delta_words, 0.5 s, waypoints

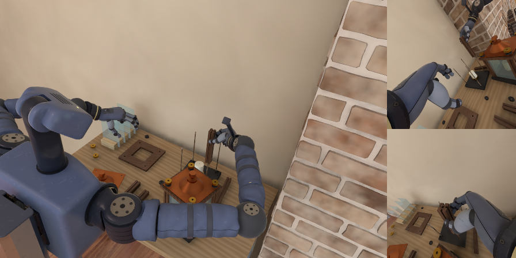R 140 820 1012, -66 65 38, 50 0 86, 18, tips 15 29 124, 23 62 125, 7 63 125, -10 41 57, -21 39 54. L -217 836 1056, 45 88 11, -86 47 -22, 66, tips 15 -6 124, 24 -87 125, 6 -87 125, -10 -41 66, -22 -39 60. Base. Camera 1994, 4 61 79, 100 -7 0

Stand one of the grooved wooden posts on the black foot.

R down 125 tipaway 0 close 15t503529488i499485495m498485493r500500499l501500501 L right 0 close 1t500500500i500500500m500500500r500500500l500500500 B500500500
